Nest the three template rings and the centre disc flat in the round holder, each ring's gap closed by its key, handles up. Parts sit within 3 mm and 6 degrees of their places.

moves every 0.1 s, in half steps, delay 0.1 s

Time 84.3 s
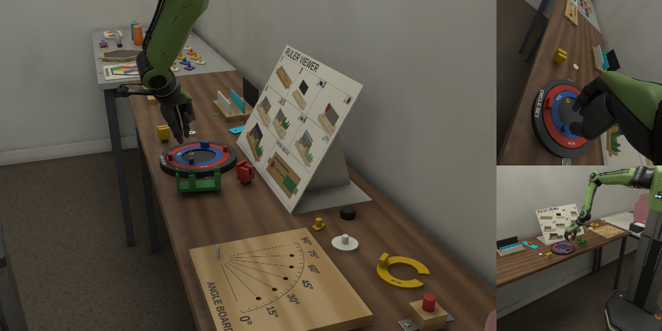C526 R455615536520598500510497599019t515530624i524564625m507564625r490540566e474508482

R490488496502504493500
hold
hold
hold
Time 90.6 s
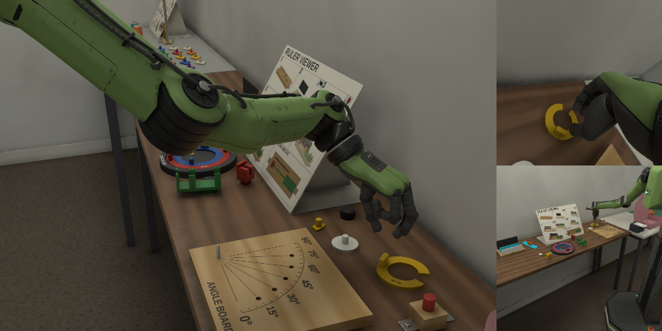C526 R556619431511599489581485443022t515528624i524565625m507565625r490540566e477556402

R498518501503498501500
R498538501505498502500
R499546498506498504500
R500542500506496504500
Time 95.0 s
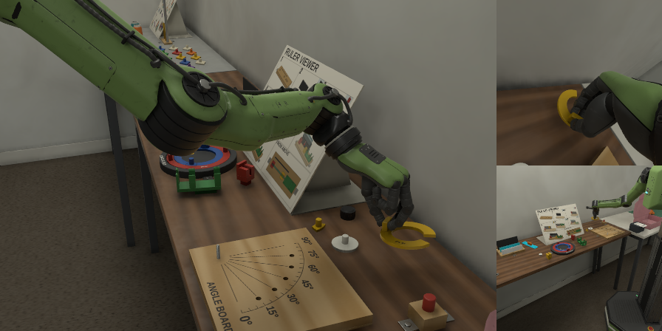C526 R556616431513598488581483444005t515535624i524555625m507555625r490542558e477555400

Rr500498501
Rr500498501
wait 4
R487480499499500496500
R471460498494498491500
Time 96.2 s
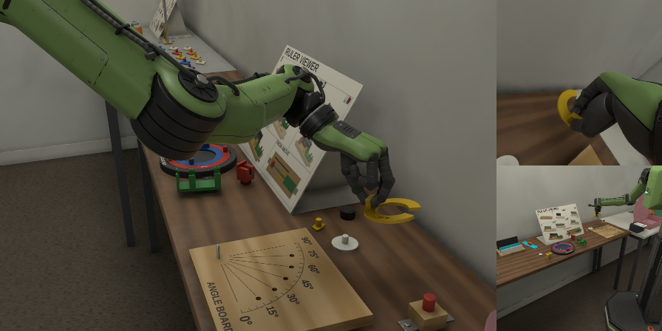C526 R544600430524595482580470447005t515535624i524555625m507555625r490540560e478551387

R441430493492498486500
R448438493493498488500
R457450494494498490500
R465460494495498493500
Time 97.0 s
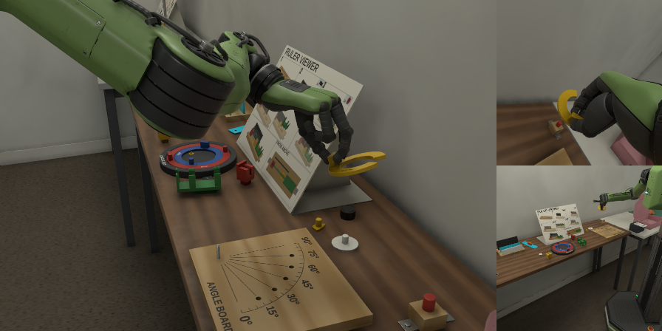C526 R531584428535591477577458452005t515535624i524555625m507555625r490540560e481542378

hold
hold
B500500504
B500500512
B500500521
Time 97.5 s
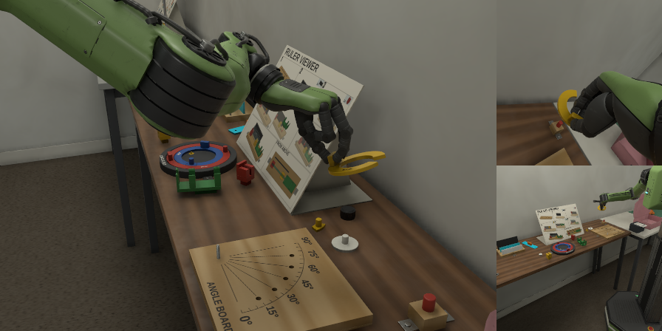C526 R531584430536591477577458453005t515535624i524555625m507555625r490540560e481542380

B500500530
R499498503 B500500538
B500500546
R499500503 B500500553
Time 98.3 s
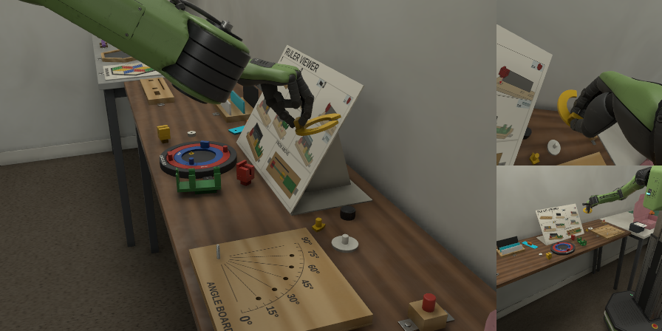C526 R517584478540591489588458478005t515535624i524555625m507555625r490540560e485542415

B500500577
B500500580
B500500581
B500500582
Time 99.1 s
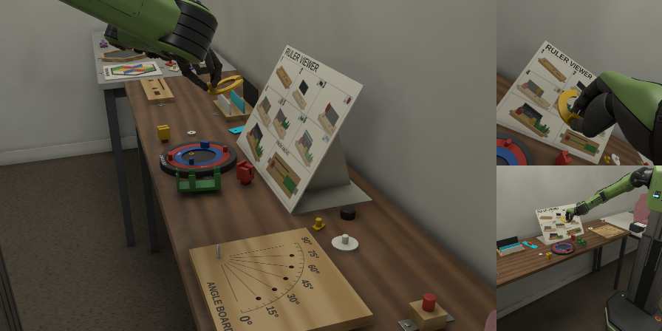C526 R468584540541591509588458522005t515535624i524555625m507555625r490540560e469542469

B500500572
B500500567
B500500562
R500500500 B500500555
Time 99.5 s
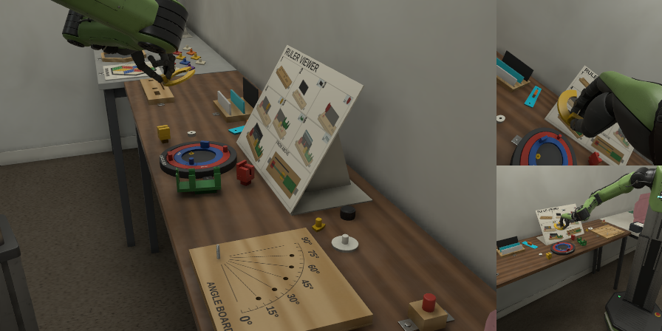C526 R439584557538591517582458540005t515535624i524555625m507555625r490540560e454542489

B500500549
B500500541
B500500533
B500500525
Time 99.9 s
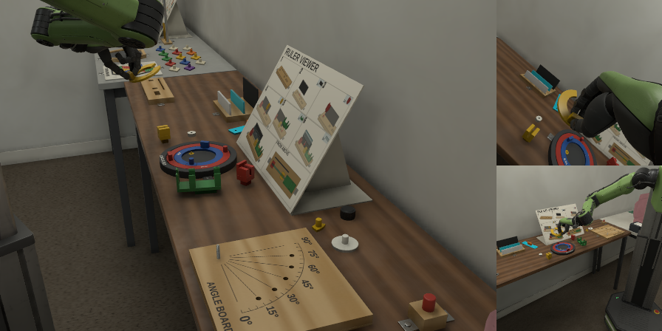C526 R419584565536591522576458550005t515535624i524555625m507555625r490540560e443542499

R502500499 B500500517
B500500508
hold
hold
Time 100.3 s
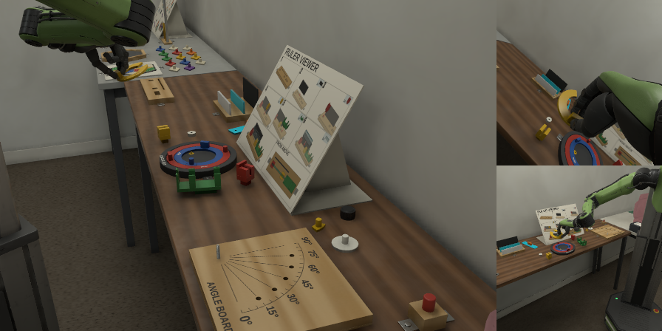C526 R415584567535591524574458552005t515535624i524555625m507555625r490540560e441542502

R506516510497492499500 B500500500
R513534521497482499500
R519548527496474500500
R525556531493470498500
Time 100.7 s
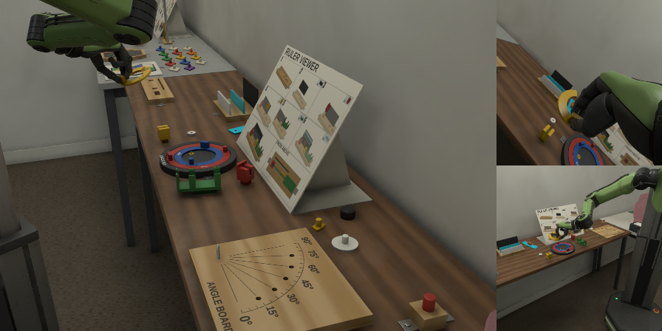C526 R417590571533591525567459561005t515535624i524555625m507555625r490540560e443540500

R530560533491466499500
R533560534492464501500
R535558534492464501500
R538554530490462502500
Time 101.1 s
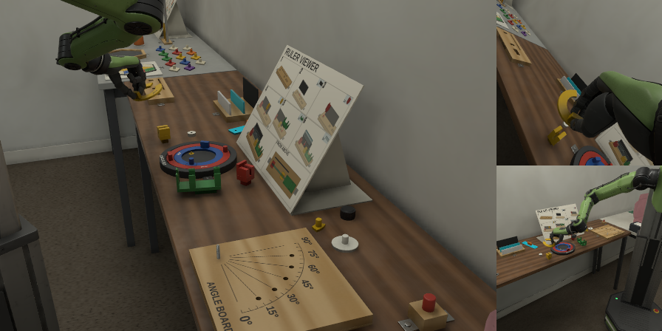C526 R424603578526593527549463579005t515535624i524555625m507555625r490540560e448534499

R539550528489462504500
R539542523489462504500
R542536520487464505500
R543530517487464505500
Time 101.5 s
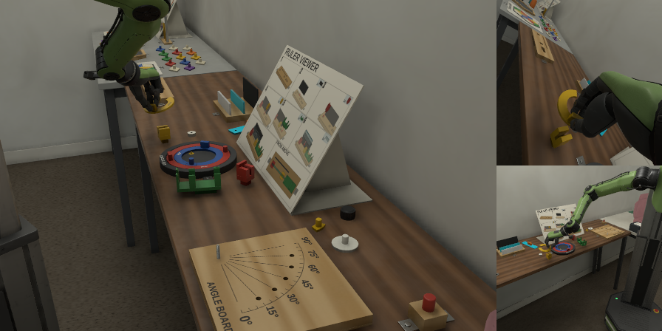C526 R433613583517596524525472593005t515535624i524555625m507555625r490540560e450528500

R543522511487464505500
R543516506487464505500
R543512500486464508500
R545508493486464508500
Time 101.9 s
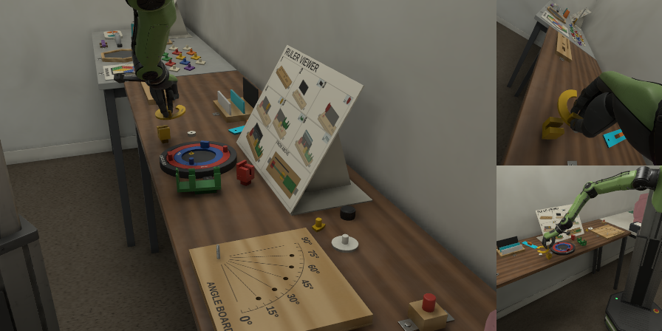C526 R443617585507598517500483598005t515535624i524555625m507555625r490540560e452524501

R546504482488464507500
R549502472488464507500
R548500459488464507500
R550498446490464508500
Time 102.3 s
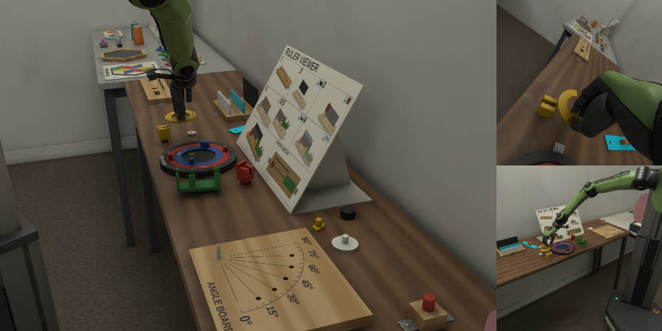C526 R453618579498600509474491596005t515535624i524555625m507555625r490540560e452523499

R551498433490464508500
R549498423492464507500
R543502414495464509500
R538506412495468509500
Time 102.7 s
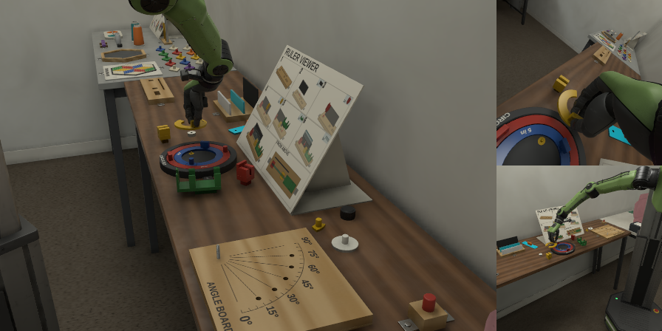C526 R464618562491600502449494586005t515535624i524555625m507555625r490540560e454526494

R529514415496476506500
R518518426497482503500
R510518438499488503500
R507518452501492502500
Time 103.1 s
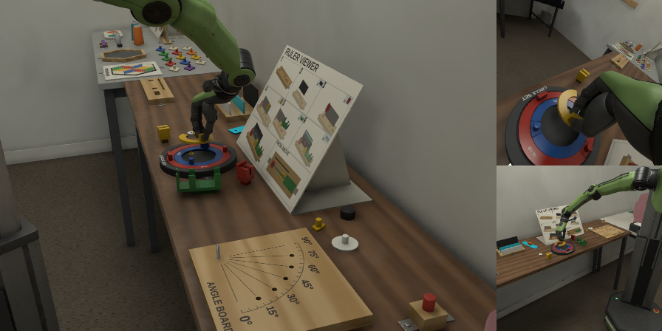C526 R469622546488599499438493578005t515535624i524555625m507555625r490540560e456530488

R502510473
hold
R497500499
hold
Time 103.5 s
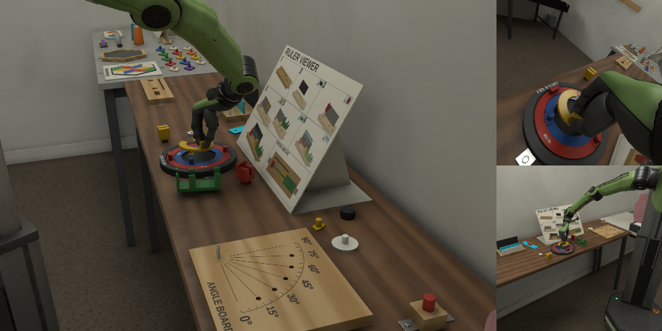C526 R469623543487599499436493577005t515535624i524555625m507555625r490540560e457531487

hold
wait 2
R498498501
hold
hold
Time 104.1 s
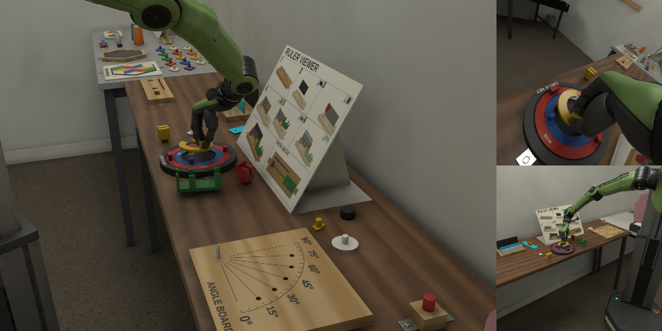C526 R469623543487599499436493577005t515535624i524555625m507555625r490540560e457531487

hold
R500512500499506498500
R500524500499514496500
R502528499500514496500
R502524499502510495500
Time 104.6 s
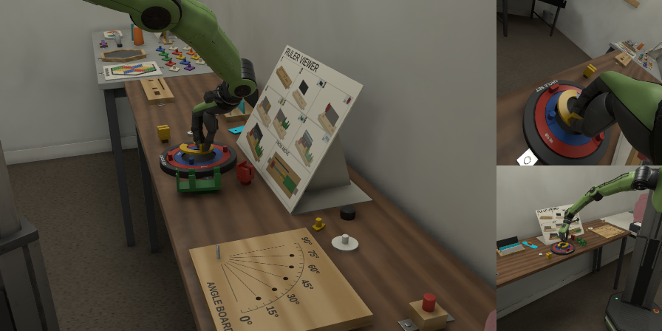C526 R469627543489599499441494581005t515535624i524555625m507555625r490540560e457533485

R499520498
R499514496503502497500
R499510498
R499508498504500499500
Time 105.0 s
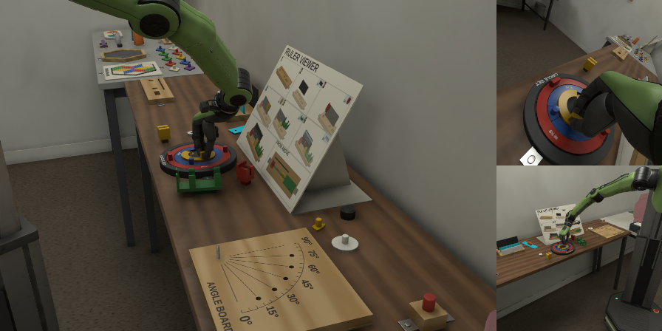C526 R469630542492600501444494583005t515535624i524555625m507555625r490540560e456535484

hold
hold
hold
Rt500508498i499496499m500496498r500499501
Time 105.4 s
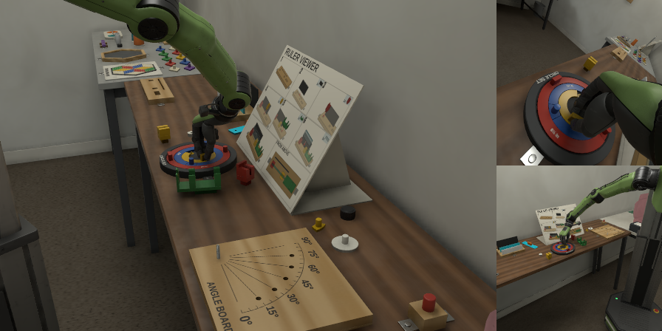C526 R469631542492600503444493582005t515535624i524555625m507555625r490540560e456536484

Rt500499500i500499500m500499500r500500499
Rt500498500i500501500m500502500r500501500
Rt500498500i500503500m500503500r500501500
Rt500498500i500504500m500504500
hold
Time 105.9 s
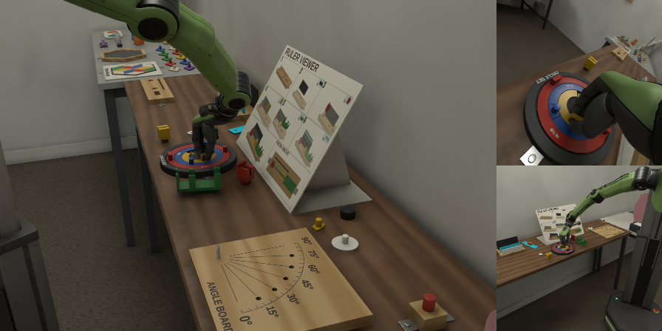C526 R469631542492600502444493582011t515532624i524558625m507558625r490540560e456536484

Ri500504500m500504500r500500501
Rt500501500r500500503
R500492500498498501500t500501500m499503500r500500504
R501478497495496504500i500501500r500500504
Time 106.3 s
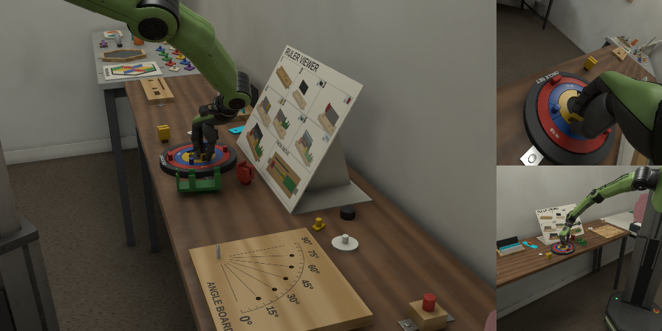C526 R469631542492600502443494582015t515532624i524561625m507562625r490540563e456535484

R497470508493496505500i500501500r500500503
R490468528493500505500t500499500
R478468547494506502500
R469472562494510500500
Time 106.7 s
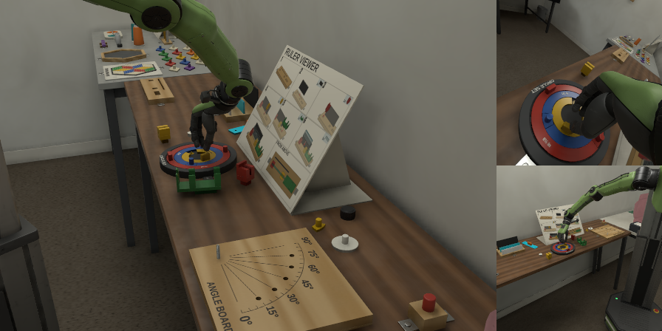C526 R467624548489599497444496583016t515531624i524562625m506562625r490540565e457530488

R454478570495516498500
R440488571495520498500
R428496567497526497500
R419498562500530494500
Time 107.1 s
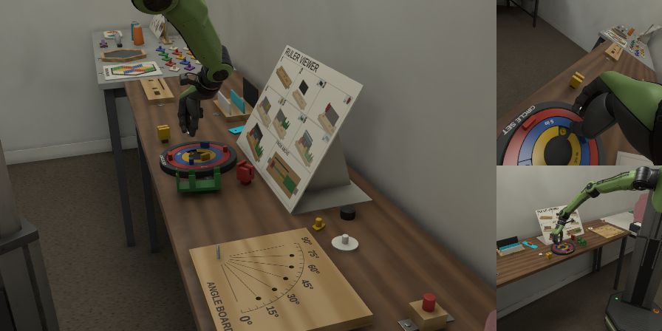C526 R455621562490599495457500590016t515531624i524562625m506562625r490540566e455523496

R416498555502532495500
R419498545507534495500
R426498536509534494500
R437496525511534496500
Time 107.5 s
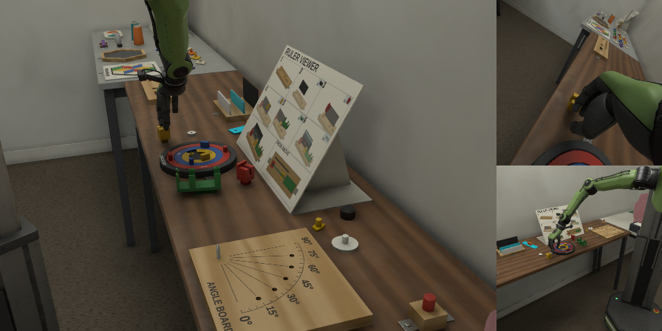C526 R437621572493600500480498598016t515531624i524562625m506562625r490540566e452518502

R447498512514534497500
R455502496514534497500
R459502484514534497500
R461502479512536497500
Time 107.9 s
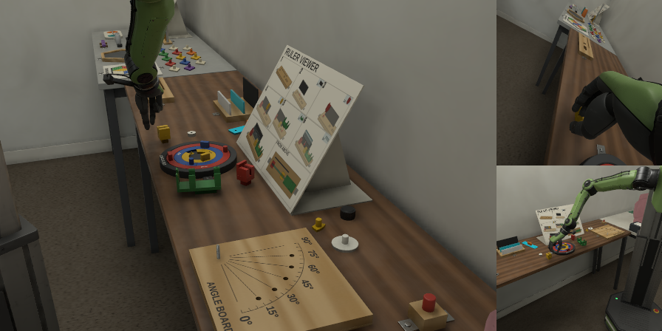C526 R427621573497599511506489599016t515531624i524562625m506562625r490540566e452522500

R464500475511536496500
R465500471509536496500
R466498468506536498500
R468494468504536499500
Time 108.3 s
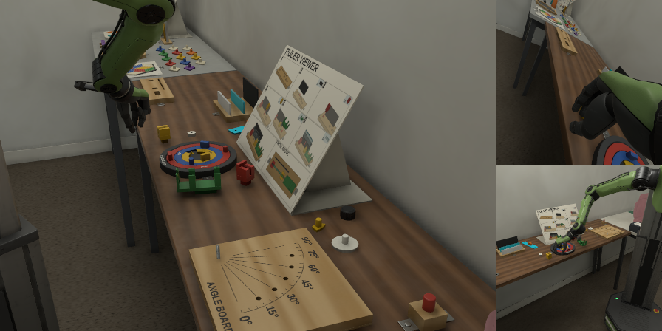C526 R419621567503598518532482593016t515531624i524562625m506562625r490540566e452533494

R467490466501536497500
R467488466499538498500
R468488468497536499500
R471486471497534499500
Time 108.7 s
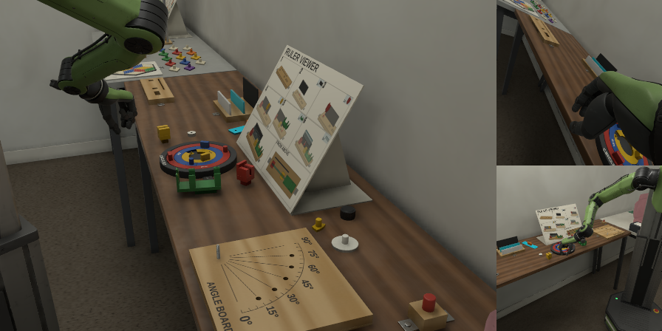C526 R412618560509598517556481581016t515531624i524562625m506562625r490540566e447546489

R472484472496532500500
R475484475496528500500
R481486480496522500500
R485488484498518501500
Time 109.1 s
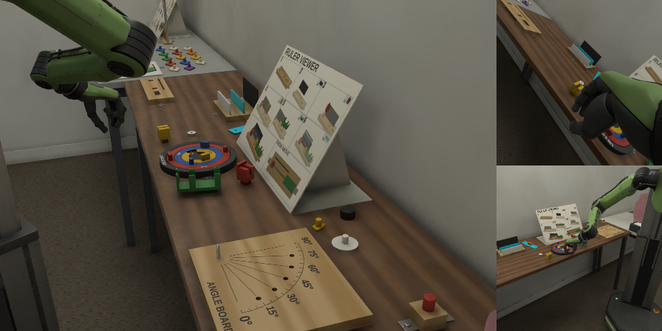C526 R407615554512599512572483568016t515531624i524562625m506562625r490540566e441554487

R489492489498514501500
hold
hold
hold
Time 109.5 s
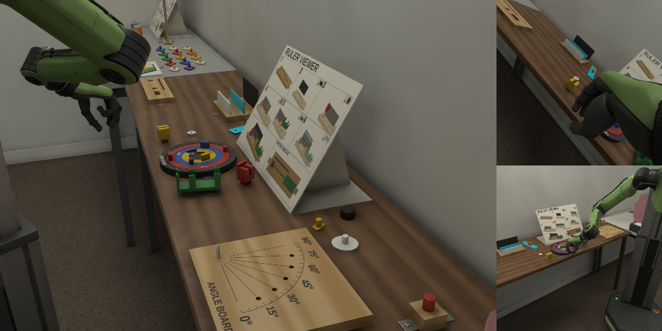C526 R405614553512599510576484563016t515531624i524562625m506562625r490540566e438556487

B500500498
B500500491
B500500481
B500500471
B500500462
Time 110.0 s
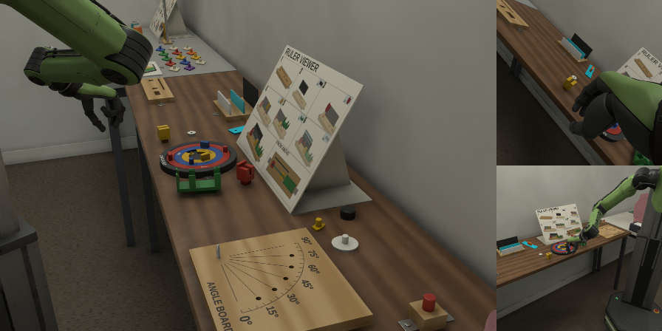C526 R411614551513599510578484560016t515531624i524562625m506562625r490540566e442556484

R501500497 B500500453
R501500497 B500500446
B500500439
B500500433
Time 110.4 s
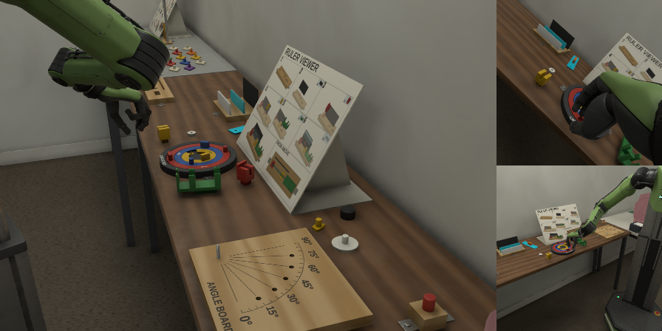C526 R431614543514599508586484548016t515531624i524562625m506562625r490540566e453556471

B500500427
R502500499 B500500424
B500500421
B500500419
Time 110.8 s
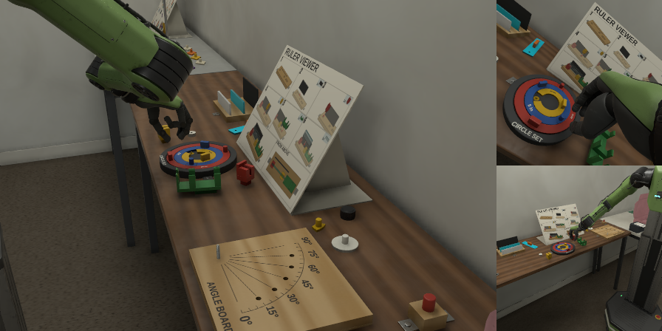C526 R459614526516599505595484528016t515531624i524562625m506562625r490540566e465556450

B500500419
B500500420
B500500421
B500500425
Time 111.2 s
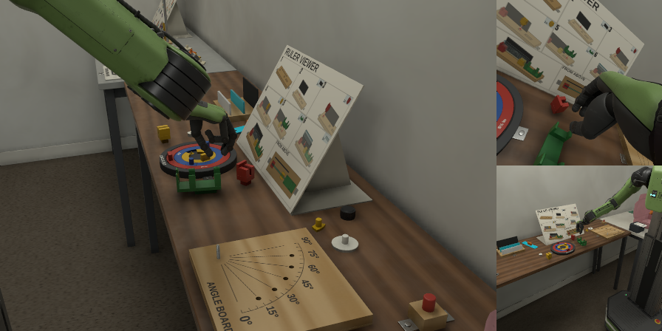C526 R485614500516599501599484504016t515531624i524562625m506562625r490540566e472556425

B500500430
B500500435
B500500441
B500500449
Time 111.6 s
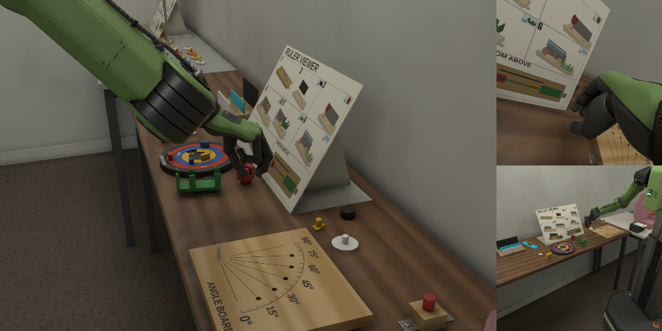C526 R501614474516599497597484484016t515531624i524562625m506562625r490540566e473556404

R498498501 B500500458
B500500467
R499498503 B500500475
B500500485
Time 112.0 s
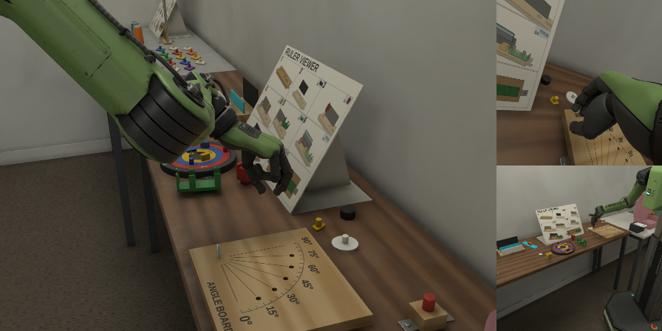C526 R508614458516599495595484472016t515531624i524562625m506562625r490540566e472556393

R501500502
hold
hold
hold
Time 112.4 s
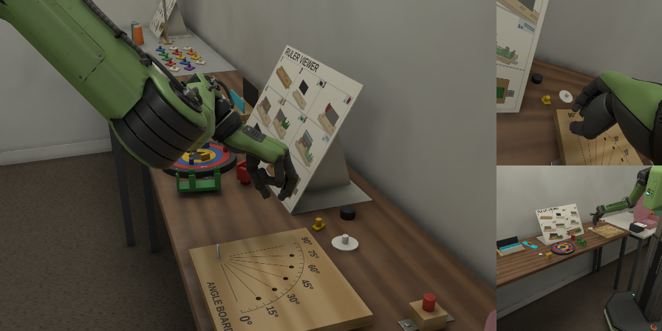C526 R509614456515599495594484470016t515531624i524562625m506562625r490540566e471556392

hold
R503500501t500499500i500502500m500502500
R519506510t500495500i500505500m500505500
R537512518
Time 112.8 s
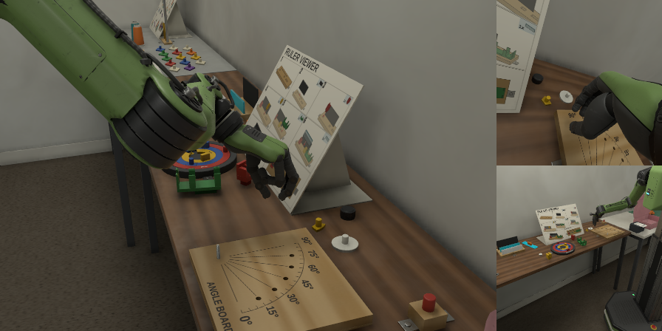C526 R511615456515599495594484470019t515530624i524564625m506564625r490540566e471557394

R553514524498500501500
R560514526
R562514525500502500500
R558510522500502500500
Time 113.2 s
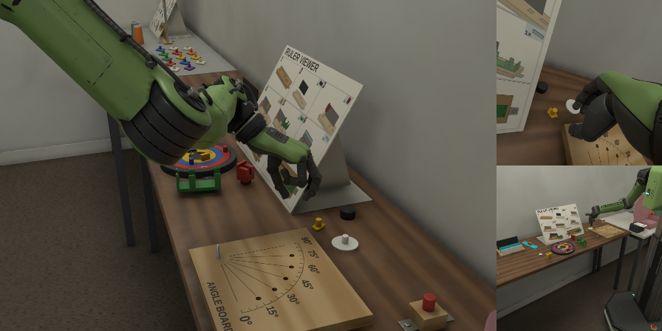C526 R523618462515599494594484470026t515526624i524567625m506567625r490540566e472559402

R550508517
R539506512500500500500
R522502506
R507498502
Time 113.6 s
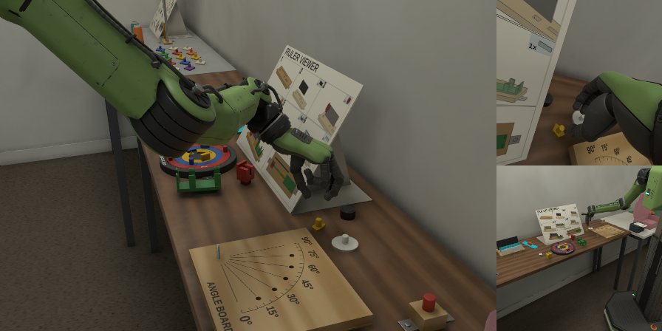C526 R531620465514599494594485469026t515526624i524567625m506567625r490540566e473559408

hold
hold
R500518500501500502500
R502538499502500506500
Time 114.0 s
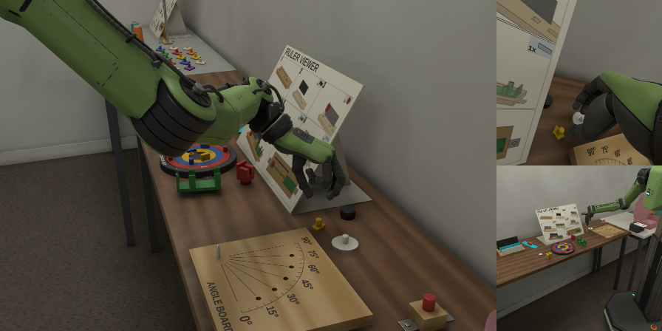C526 R531621465513599494594485470026t515526624i524567625m506567625r490540566e473560408

R499544498505500507500
R499540498504498505500
R499534498502498506500
R499530498501500504500
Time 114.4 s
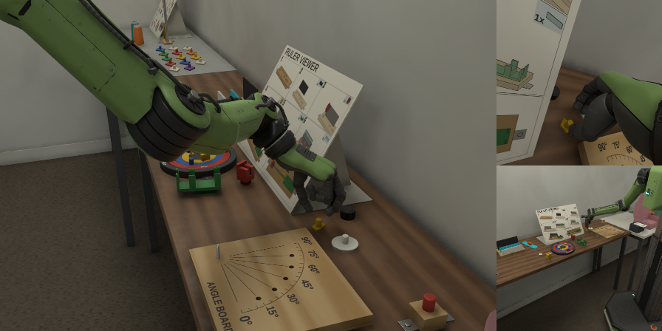C526 R531630465509600496595490470026t515526624i524567625m506567625r490540566e470562410

R500526500503500503500
R500520500
R500510500501500502500
hold
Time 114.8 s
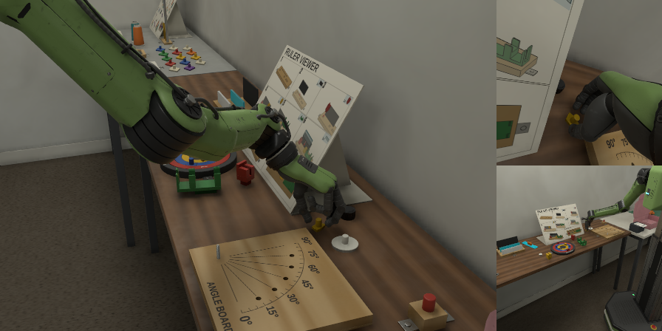C526 R531634465507600498595493470026t515526624i524567625m506567625r490540566e469563412

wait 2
Rt500504500i500495500m500495500
hold
Ri500495500
Rt500503500i500495500m500495500
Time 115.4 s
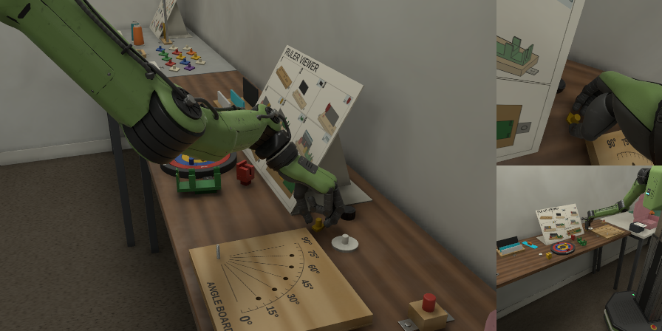C526 R531634465507600498595493470019t515529624i524563625m506563625r490540566e469563412

Rt500503500i500495500m500495500
Ri500495500m500495500
Rt500503500i500494500m500495500
Rt500503500i500495500m500495500
